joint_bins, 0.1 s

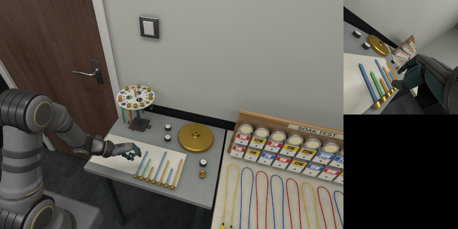R joints 0 24 7 138 81 -60 -24, 411 -117 113, 15 -39 -91, 44 -80 42, 12, tips 13 22 104, 13 56 105, 5 37 62. Torso joints 579. Base. Camera -36 -402 847, 69 21 -69, 30 -95 1

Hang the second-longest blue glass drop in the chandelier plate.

128 134 130 129 135 128 152 34 128 128 128 128 128 128 128 128 128 128 128 128 128
